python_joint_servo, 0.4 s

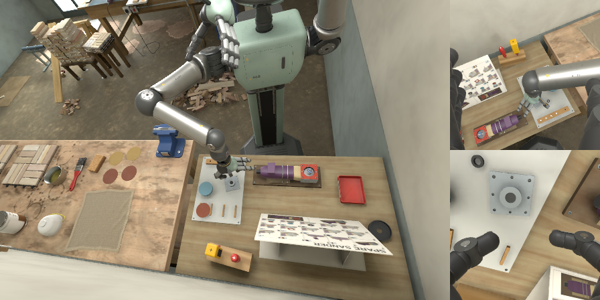R joints 110 46 -120 114 -69 8 50, 476 -239 124, -1 3 -100, -28 96 3, 48, tips 0 -35 132, 23 102 129, 0 31 131, -23 103 129. L joints 163 -1 -82 80 -78 24 -120, 388 -189 707, 69 -39 -61, -58 -80 -15, 126, tips 0 76 145, 23 -74 147, 0 -74 147, -23 -74 147. Torso joints 794. Base. Camera 901 -93 1087, -50 -15 -85, 5 98 -21
right.servo_j([1.923, 0.798, -2.099, 1.996, -1.204, 0.131, 0.866])
right.gripper.move(0.048)
right.move_thumb(0.000, -0.035, 0.132)
right.move_index(0.023, 0.102, 0.129)
right.move_middle(0.000, 0.031, 0.131)
right.move_ring(-0.023, 0.103, 0.129)
left.servo_j([2.846, -0.011, -1.426, 1.398, -1.353, 0.427, -2.089])
left.gripper.move(0.126)
left.move_thumb(0.000, 0.076, 0.145)
left.move_index(0.023, -0.074, 0.147)
left.move_middle(0.000, -0.074, 0.147)
left.move_ring(-0.023, -0.074, 0.147)
torso.move(0.794)
base.move(0.000, 0.000, 0.000)

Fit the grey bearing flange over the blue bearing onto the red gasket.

right.servo_j([1.774, 0.828, -2.134, 1.929, -1.116, 0.003, 0.926])
right.gripper.move(0.045)
right.move_thumb(0.000, -0.033, 0.129)
right.move_index(0.023, 0.103, 0.129)
right.move_middle(0.000, 0.030, 0.131)
right.move_ring(-0.023, 0.103, 0.130)
left.servo_j([2.846, -0.010, -1.425, 1.400, -1.354, 0.427, -2.088])
